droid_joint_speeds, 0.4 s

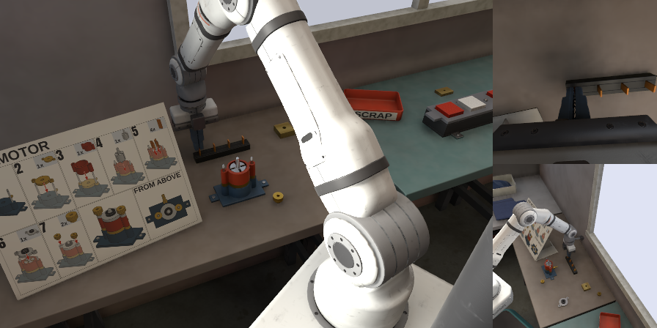R joints 17 42 95 0 43 12, 610 -165 48, 0 0 -100, -49 -87 0, 2. Torso joints 496. Camera -44 389 698, 50 -57 -65, -77 -64 -3

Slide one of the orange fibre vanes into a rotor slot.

[0.00, -0.07, -0.01, 0.00, 0.08, 0.01, 0.97, 0.000]
